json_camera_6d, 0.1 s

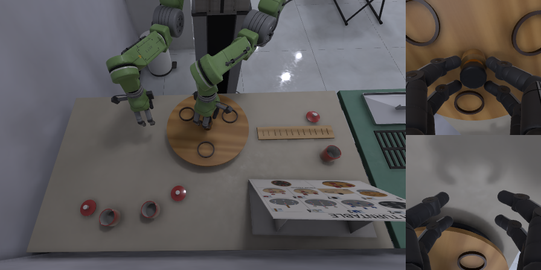R -226 -82 800, 3 43 90, -19 -88 43, 61, tips 18 -38 146, 18 39 146, -18 38 147, -18 -38 146. L 17 -62 761, 3 43 90, -50 79 -36, 30, tips 18 23 147, 18 -23 146, -18 -23 146, -18 23 147. Base. Camera 774, -3 -43 -90
{"right": {"position": [-0.226, -0.082, 0.800], "rotation": [-0.981, 0.187, -0.059, -0.194, -0.881, 0.431], "gripper": 0.061, "thumb": [0.018, -0.038, 0.146], "index": [0.018, 0.039, 0.146], "middle": [-0.018, 0.038, 0.147], "ring": [-0.018, -0.038, 0.146]}, "left": {"position": [0.017, -0.062, 0.761], "rotation": [0.863, 0.446, -0.237, -0.504, 0.787, -0.357], "gripper": 0.030, "thumb": [0.018, 0.023, 0.147], "index": [0.018, -0.023, 0.146], "middle": [-0.018, -0.023, 0.146], "ring": [-0.018, 0.023, 0.147]}, "base": [0.000, 0.000, 0.000]}

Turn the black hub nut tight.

{"right": {"position": [-0.226, -0.082, 0.800], "rotation": [-0.981, 0.186, -0.059, -0.194, -0.881, 0.431], "gripper": 0.061, "thumb": [0.018, -0.038, 0.146], "index": [0.018, 0.039, 0.147], "middle": [-0.018, 0.038, 0.147], "ring": [-0.018, -0.038, 0.146]}, "left": {"position": [0.017, -0.062, 0.760], "rotation": [0.998, 0.032, -0.045, -0.049, 0.903, -0.426], "gripper": 0.030, "thumb": [0.018, 0.023, 0.147], "index": [0.018, -0.023, 0.146], "middle": [-0.018, -0.024, 0.146], "ring": [-0.018, 0.023, 0.146]}, "base": [0.000, 0.000, 0.000]}
